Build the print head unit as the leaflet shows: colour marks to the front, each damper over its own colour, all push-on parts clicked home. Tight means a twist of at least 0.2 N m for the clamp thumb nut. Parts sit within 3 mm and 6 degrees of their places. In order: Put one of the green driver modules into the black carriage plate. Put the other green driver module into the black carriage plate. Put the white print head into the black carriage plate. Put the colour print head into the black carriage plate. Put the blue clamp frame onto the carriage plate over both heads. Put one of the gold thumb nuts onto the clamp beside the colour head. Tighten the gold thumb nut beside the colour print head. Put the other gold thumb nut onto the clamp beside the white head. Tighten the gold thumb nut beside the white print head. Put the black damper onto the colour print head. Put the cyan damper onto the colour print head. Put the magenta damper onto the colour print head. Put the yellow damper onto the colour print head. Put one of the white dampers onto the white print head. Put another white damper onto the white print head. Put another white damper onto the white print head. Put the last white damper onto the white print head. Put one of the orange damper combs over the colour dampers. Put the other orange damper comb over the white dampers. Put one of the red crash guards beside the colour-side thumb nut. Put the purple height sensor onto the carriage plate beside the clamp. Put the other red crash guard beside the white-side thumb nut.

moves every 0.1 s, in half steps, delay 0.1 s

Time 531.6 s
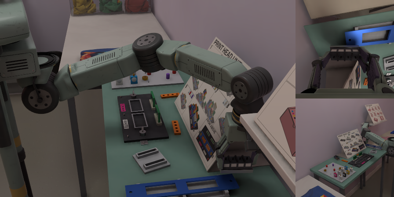C528 R554645427503598518400501508078e502590495

R395494525500544502500
R396494540502546502500
R407494556501546504500
R414496570501546504500
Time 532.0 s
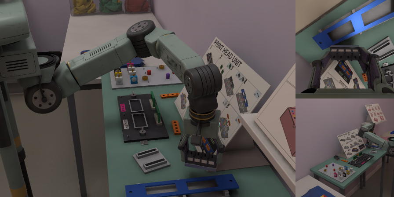C528 R532644434509598516408502540078e496585512

R426496583500544502500
R436494591500542502500
R445494597502540502500
R451496598502538502500
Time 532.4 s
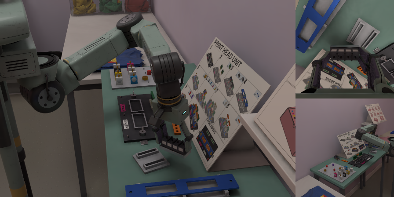C528 R517643452513598512426502567078e485587535

R453496599502538502500
R453496601502540502500
R453496601502540502500
R452496603502538502500e389534585
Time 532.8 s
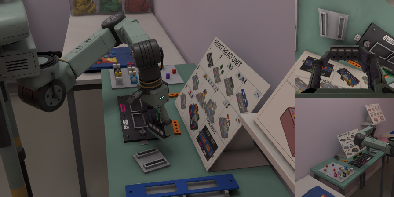C528 R507643473516598509448501585078e467594555

R452496603500538502500e370526575
R456498597500538500500e371536563
R459510590502534500500e370526549
R464522576502530500500e387532534
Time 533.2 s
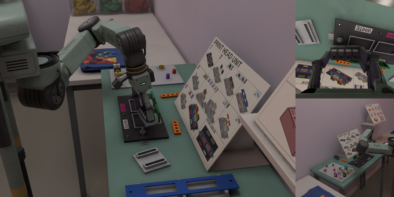C528 R497642494518598504473501596078e439601569

R476534548502518502500e430534520
R492538519500508502500
R501526504
R500508500
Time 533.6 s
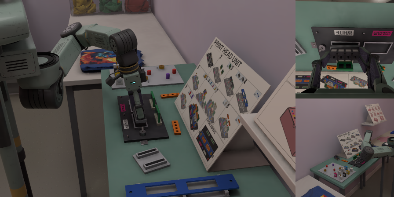C528 R493650502517599502485500599078e430607572

hold
R500500500
hold
hold
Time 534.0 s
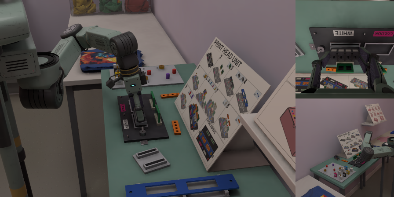C528 R493650502517599502485500599078e430607572

hold
R498502502
R498506502
R498508502
R500508500
R500510500
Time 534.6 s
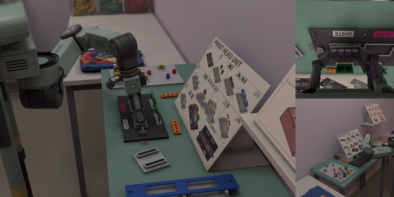C528 R493651503517599502485500599078e429608572

R500510500
R498510500
R500510500
R500510500
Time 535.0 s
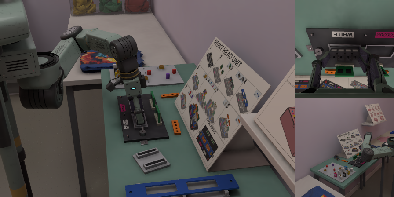C528 R493653502517598503485500599078e429609573

R500500500
hold
hold
hold
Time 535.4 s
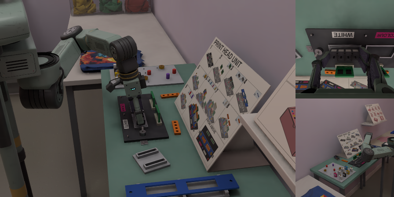C528 R493653502517599503485500599078e429609573

hold
hold
R500500500500500500510
R500500500500500500508
hold
